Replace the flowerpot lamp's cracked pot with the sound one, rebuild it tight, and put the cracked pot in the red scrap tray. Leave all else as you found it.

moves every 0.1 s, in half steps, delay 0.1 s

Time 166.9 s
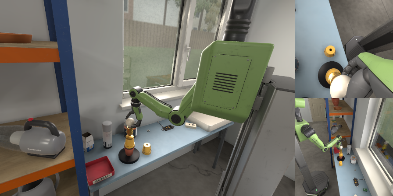C521 R481626465442580517576560476051t515512625i522578625m504579625r487573622e549590427

R500502498500496500500t500510499i499496500m500497500
R500500498500492500500t500503500i500499500m500499500
R500498500502482501500t500499500i500501500m500501500r500501500
R500498502502470501500t499498500i500502500m500502500r500503500
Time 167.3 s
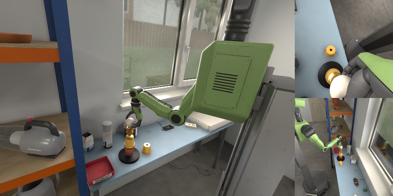C521 R481626465442580514577560479052t516511625i521579625m504579626r487573622e549590427

R501498504504450499500t499497500i500503500m500504500r500504500
R500498508503428497500t499496500i500504500m500504500r500505500
R498498511505410497500i500504500m500504500r500511500
R495498512505398495500t500499500
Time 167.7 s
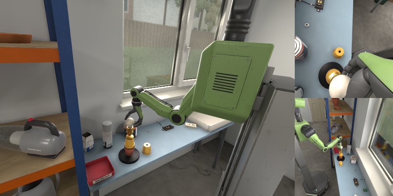C521 R481626465441581491579559514060t515508625i521583625m504583626r487577622e550590429

R492498510503394495500t500501500
R490498509501392494500r500502500
R489500507501392494500
R487498505499392496500
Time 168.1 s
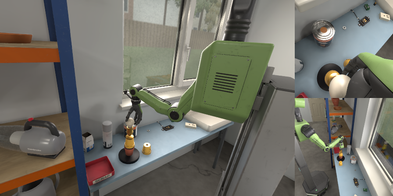C521 R481626466467583455548556567061t515508625i521584625m504585626r487586622e549588434

R488500501497390495500
R487500499497390495500
R487500497495390497500
R488500493496388499500
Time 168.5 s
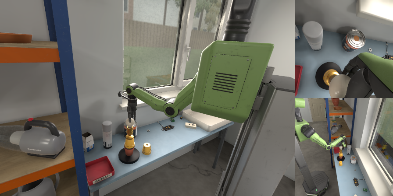C521 R480626466513582444488557581061t515508625i521584625m504585626r487586622e543584438

R489500490496388499500
R491500490494388499500
R493500489494386499500
R495500487494386501500
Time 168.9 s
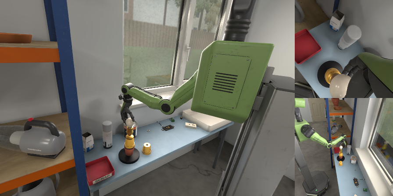C521 R479626465552580469434560544061t515508625i521584625m504585626r487586622e536580438

R499500486495386503500
R503500485495386505500
R505500486497386505500
R507500488497386505500
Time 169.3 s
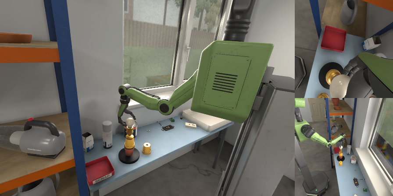C521 R479626464557581514422559478061t515508625i521584625m504585626r487586622e534579435

R510498489497386505500
R513498493499388506500
R514500497499390506500
R514500499501390506500
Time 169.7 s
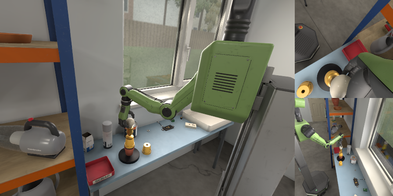C521 R480626463525583550461556426061t515508625i521584625m504585626r487586622e537583429

R513500501501390506500
R513500503503390505500
R512502507505392505500
R511502510505396503500
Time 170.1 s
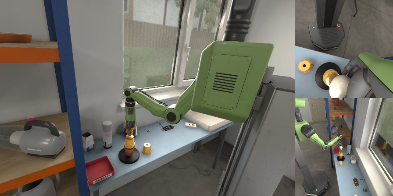C521 R481626463478582553524557421061t515508625i521584625m504585626r487586622e543587426

R506502509504414501500
R504500507504438501500
R503500505502466500500
hold
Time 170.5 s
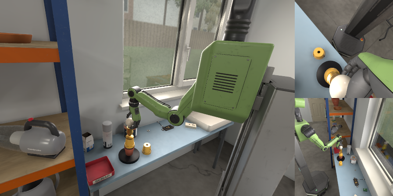C521 R481626464452580535561560447061t515508625i521584625m504585626r487586622e547589426

R498500500500498500500
hold
R500500500
Rt500504500i500496500m500496500r500496500
R500500500500502500500i500495500m500495500r500495500
R500498500500506500500t500504500i500495500m500495500r500495500
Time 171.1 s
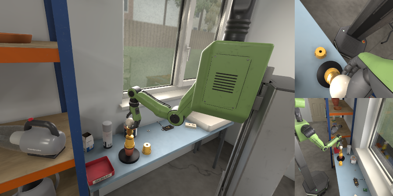C521 R481626464451580534562560449060t515509625i521584625m504584626r487585622e547589426

R500498498500518500500t500504500i500495500m500495500r500495500
R497500497498530500500t500504500i499500500m500499500r500495500
R495500495498550499500t500501500i499499500r500494500
R492500494496570499500t500506499i499497499m500498499
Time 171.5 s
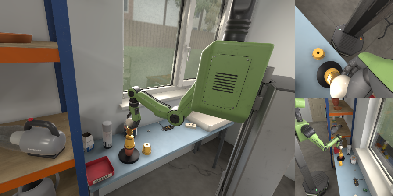C521 R481626464456580540555559441053t515512625i522580625m504580626r487579622e547589426

R490502494495590497500t501510499i500493499m500496499
R486502495495602495500t501511499m500495499
R485502496497608495500t501511499i500492500m500494499r500498500
R483504498497610495500
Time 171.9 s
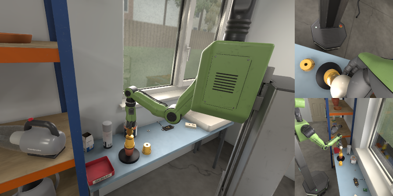C521 R481626464488583555512556418051t515514624i521580625m504580625r487575622e542586426

R484506502499612494500
R485506506499612494500
R487508507501612494500
R490508509501612496500
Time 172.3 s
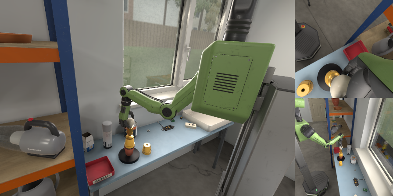C521 R480626463534583545451556434051t516513624i521579626m504580625r487573622e536582430

R493506512503614495500
R497506515503614495500
R499506515505614497500
R504506516505614497500
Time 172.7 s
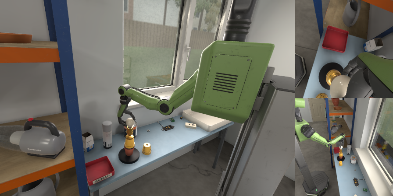C521 R479626464559580505420560491051t516512624i521578626m504578625r487573622e533579435

R508504515506616499500
R512504514506614499500
R513504513506614499500t499513499i499495499m500497500
R516504508504614501500
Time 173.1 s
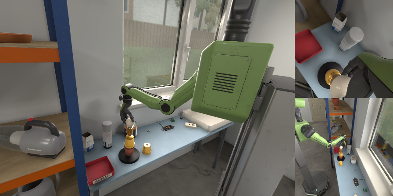C521 R479626465545581462441559555051t516512624i521578626m504578625r487573622e537580438

R518504506505612503500
R519504504505612503500
R521504501503610503500
R520504499503610503500
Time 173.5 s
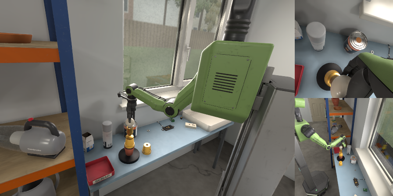C521 R479626466502583444500556583051t514513624i521578625m503579626r487573622e543584437

R519506495501610504500
R518506491499608504500
R516506490497608505500
R514506488497608503500
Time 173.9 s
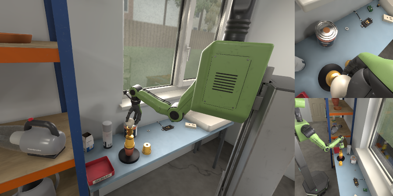C521 R480626466458582461557557559051t515513624i521579625m503579626r487573622e549588434

R509504487495608503500
R507504486495604503500
R503504487494586501500
R502504489496562501500
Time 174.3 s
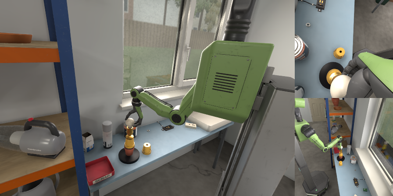C521 R481627465440580501580560501051t515512624i521578625m503579625r487573622e551590429

R501504494498534500500
hold
hold
hold
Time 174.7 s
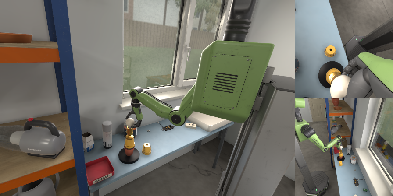C521 R481627465442580517576560476051t515512624i521578625m503579625r487573622e550590427

R500502498500496500500t501506500i500497500m500498500
R500500498500492500500t500501500i500500501m500499500
R500500500500482500500t500499500i500502500m500502500r500502500
R500498502502470500500t499497500i500503500m500503500r500503500
